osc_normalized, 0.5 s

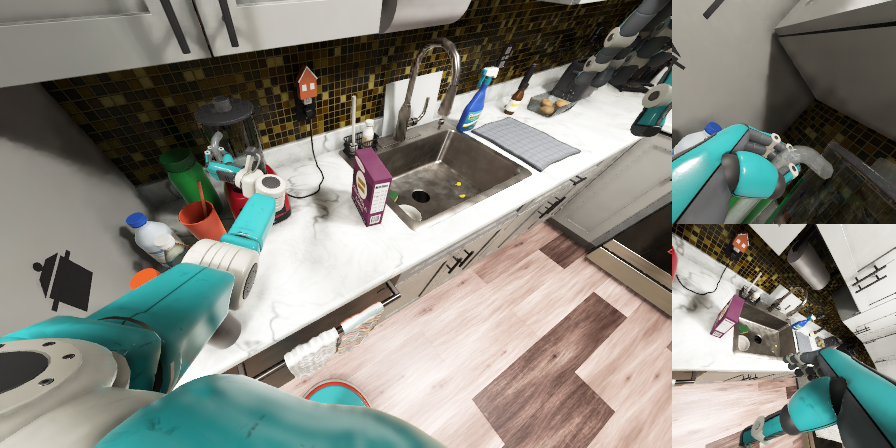R 299 -105 501, 0 0 -100, 100 0 0, 63, tips 10 -8 81, 14 69 82, 3 70 83, -8 70 80, -19 69 68. L 431 398 287, 74 64 21, 66 -75 -6, 0, tips 10 -27 80, 15 -32 81, 4 -26 80, -6 -29 36, -14 -27 34. Camera 97 24 561, 60 18 -78, 29 -96 0

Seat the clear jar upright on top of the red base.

[0.000, 0.000, 0.000, 0.000, 0.000, 0.000, -1.00, 0.000, 0.000, 0.000, 0.000, 0.000, 0.000, 0.000, 0.000, 0.000, 0.000, 0.000, 0.000, 0.000, 0.000, 0.000, -0.005, -0.001, -0.011, -0.002, 0.018, 0.000, 1.00, -0.031, 0.136, 0.143, 0.017, -0.072, 0.049, 0.007, -0.020, 0.013, -0.001, -0.006, 0.007, 0.000, 0.000, 0.000]
